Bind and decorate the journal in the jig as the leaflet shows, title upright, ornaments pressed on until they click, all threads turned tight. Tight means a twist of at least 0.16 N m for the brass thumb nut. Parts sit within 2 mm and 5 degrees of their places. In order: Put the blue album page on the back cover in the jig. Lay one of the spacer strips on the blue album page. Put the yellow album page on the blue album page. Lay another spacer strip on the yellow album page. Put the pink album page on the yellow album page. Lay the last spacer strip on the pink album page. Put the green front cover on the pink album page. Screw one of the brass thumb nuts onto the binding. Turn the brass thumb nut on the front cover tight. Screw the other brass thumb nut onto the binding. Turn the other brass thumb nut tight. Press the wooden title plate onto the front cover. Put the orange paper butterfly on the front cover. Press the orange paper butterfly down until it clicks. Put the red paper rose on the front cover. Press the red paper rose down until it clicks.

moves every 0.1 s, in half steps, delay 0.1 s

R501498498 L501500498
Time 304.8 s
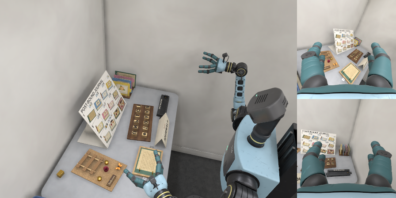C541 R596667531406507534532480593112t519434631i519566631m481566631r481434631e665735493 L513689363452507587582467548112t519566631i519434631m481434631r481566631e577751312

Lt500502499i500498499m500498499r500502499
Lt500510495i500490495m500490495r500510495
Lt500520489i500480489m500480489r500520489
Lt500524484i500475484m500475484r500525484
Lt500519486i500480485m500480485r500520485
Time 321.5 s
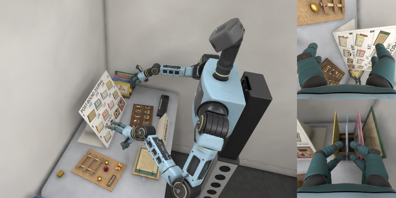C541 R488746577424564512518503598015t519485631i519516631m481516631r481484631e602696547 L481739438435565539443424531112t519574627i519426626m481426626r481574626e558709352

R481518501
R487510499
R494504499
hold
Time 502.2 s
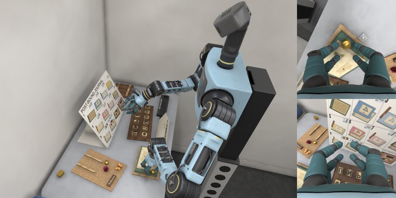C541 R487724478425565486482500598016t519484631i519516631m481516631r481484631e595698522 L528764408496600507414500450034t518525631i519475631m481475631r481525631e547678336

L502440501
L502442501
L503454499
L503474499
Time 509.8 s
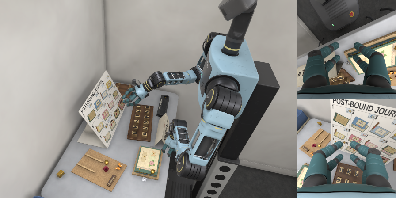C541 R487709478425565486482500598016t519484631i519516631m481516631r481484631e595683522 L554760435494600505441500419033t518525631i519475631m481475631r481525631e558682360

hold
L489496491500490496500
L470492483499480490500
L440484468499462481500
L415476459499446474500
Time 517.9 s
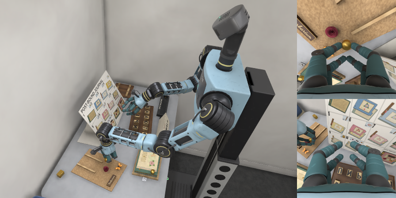C541 R487727478425565486482500598016t519484631i519516631m481516631r481484631e595701522 L470761420506600505440500580017t518516631i519483631m481492628r481507628e538694393

L503418499t500490496i500516494m500506497r500494497
L502450501501500498500t500488495i500519492m500508496r500492496
Lt500487495i500521491m500510495r500490495
Lt500486494i500523489m500512494r500488494
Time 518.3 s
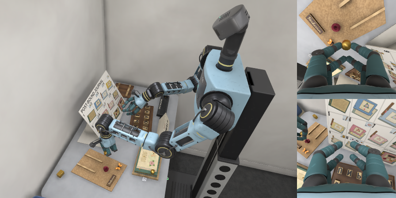C541 R487727478425565486482500598016t519484631i519516631m481516631r481484631e595701522 L470748420506600505440500580016t518516630i519483631m481494627r481506627e539695393

L503498499m500511494
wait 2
L501498498500502500500
L501498498500508500500
L499496495500516500500
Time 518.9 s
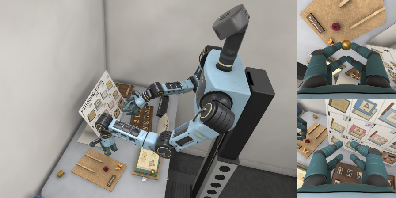C541 R487727478425565486482500598016t519484631i519516631m481516631r481484631e595701522 L470748420507600505440500580016t518515630i519483630m481494627r481506627e539694393

L497494494500526500500
L496492491500536500500
L496490491500548500500
L495490488500558500500
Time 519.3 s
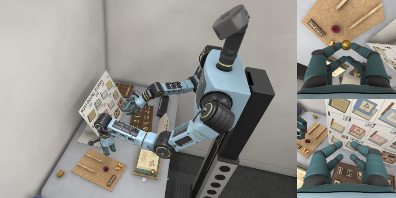C541 R487727478425565486482500598016t519484631i519516631m481516631r481484631e595701522 L469747420508600504452500587016t518515630i519483630m481494627r481506627e538694392

L494488487500570500500
L495488485502580501500
L495486485502588501500e486494485
L496484486502598501500e490494485
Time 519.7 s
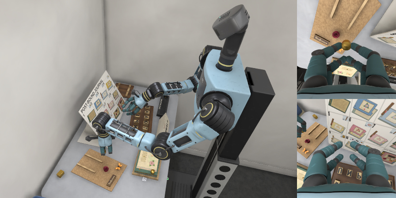C541 R487727478425565486482500598016t519484631i519516631m481516631r481484631e595701522 L468745417509600501489500599016t518515630i519483630m481494627r481506627e535692389

L500484488500606500500e491494483
L504484489500616500500e492496477
L506484490500624500500e496498475
L509484492500632500500e501502470
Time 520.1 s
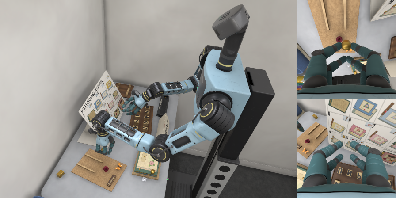C541 R487727478425565486482500598016t519484631i519516631m481516631r481484631e595701522 L468743415507600496549500587016t518515630i519483630m481494627r481506627e534692386

L513486494500638500500e504504468
L519488495500644500500e508506461
L524490498500650500500e512508459
L530492501500654500500e515508453
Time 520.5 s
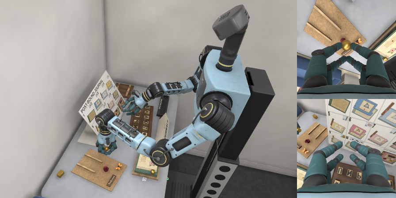C541 R487727478425565486482500598016t519484631i519516631m481516631r481484631e595701522 L469741414501600492597500524016t518515630i519483630m481494627r481506627e534693380

L536496502501656498500e519508451
L540498502501658498500e520506449
L545500502501658498500e523504447
L551502504500658500500e523502447
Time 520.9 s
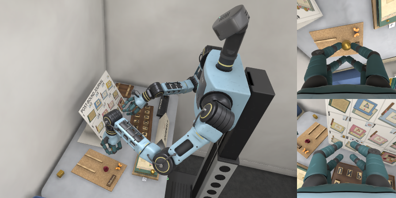C541 R487727478425565486482500598016t519484631i519516631m481516631r481484631e595701522 L475740414494600494577501436016t518515630i519483630m481494627r481506627e538694371

L555502504500656500500e523498447
L560506504500652500500e523496448
L563506503500648500500e522494450
L565508503500644500500e521492452
